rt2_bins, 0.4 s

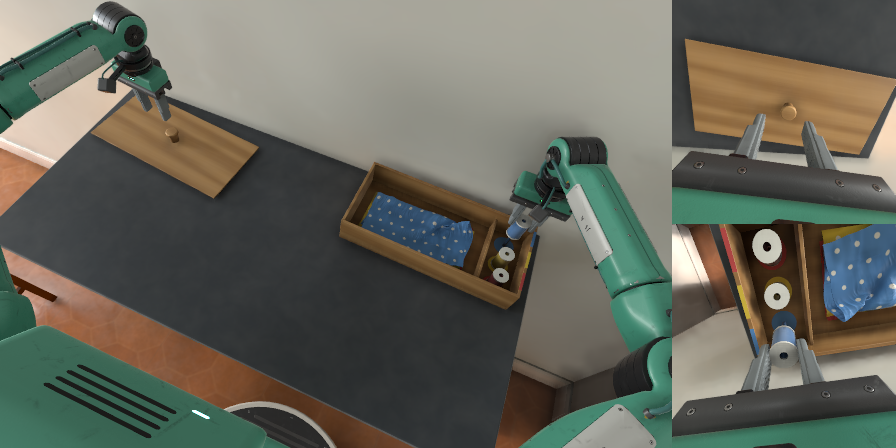R 733 -345 959, -1 0 -100, 5 100 0, 31. L 660 503 991, 1 0 -100, 12 99 0, 46. Base. Camera 134 -127 1706, 49 16 -85, 38 -92 5

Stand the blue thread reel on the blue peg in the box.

0 128 128 107 128 128 128 193 128 128 128 128 128 128 149 128 128 128
